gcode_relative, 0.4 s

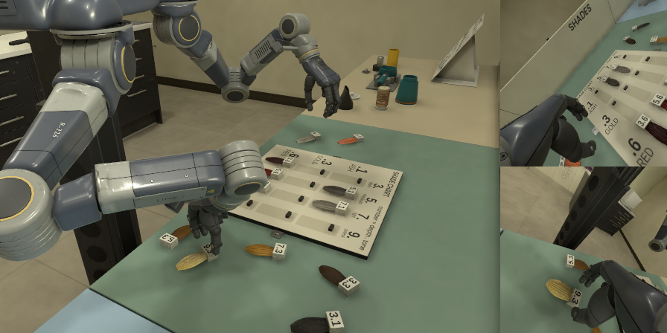R 263 -256 41, 0 0 -100, -66 75 0, 46, tips 15 17 125, 24 77 125, 6 78 126, -10 41 66, -21 39 60. L 471 200 154, 1 0 -100, -78 63 0, 46, tips 15 -16 124, 24 -77 125, 6 -77 126, -10 -41 66, -22 -39 59. Base. Camera 445 -825 524, -14 87 -48, 99 16 -2

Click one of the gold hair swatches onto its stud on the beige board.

T1 G91 G1 X0.2 Y0.2 Z-2.6 A0.0 B0.0 C0.0 S46.2
